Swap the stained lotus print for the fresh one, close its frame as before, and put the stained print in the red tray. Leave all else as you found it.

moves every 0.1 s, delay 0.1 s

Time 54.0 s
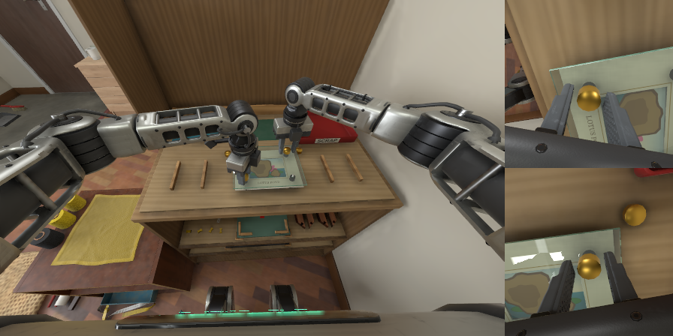C551 R529608358500600500600500504036e576546303 L492608328500600500546500589036e425548302

R500500500500561500500e499503500 L500500500500561500500
R500500500500561500500 L500500500500561500500
R500500500500560500500 L500500500500561500500
R500500500500560500500 L500500500500561500500
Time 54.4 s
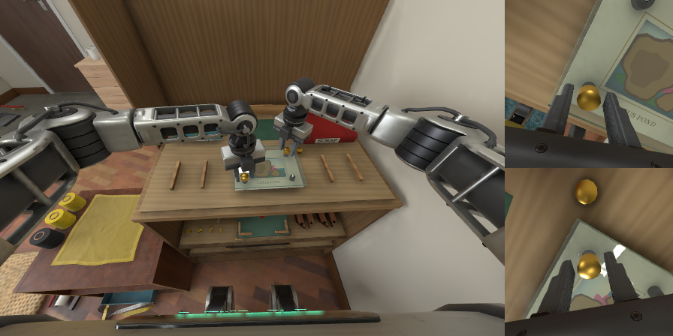C551 R529608357500600500565500424036e576548302 L492608328500600500598500520036e425545303

R500500500500561500500e499503500 L501500500500561500500
R500500500500561500500 L500500500500560500500
R500500500500557500500 L500500500500556500500
R500500500500536500500 L500499500500536500500
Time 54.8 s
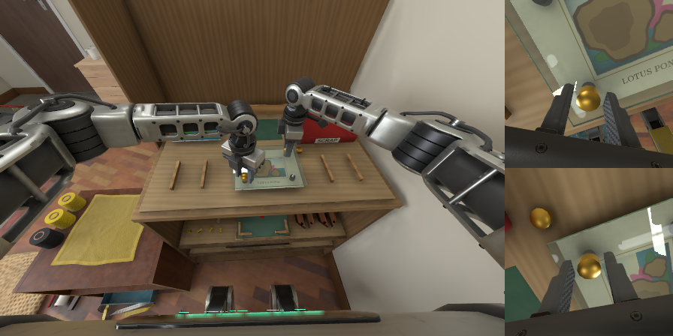C551 R529608358500600500482500402036e575550302 L492608328500600500577500437036e425542303

R500500500500514500500 L500500500500514500500
R500500500
hold
R500500500500498500482 L500500500500498500482
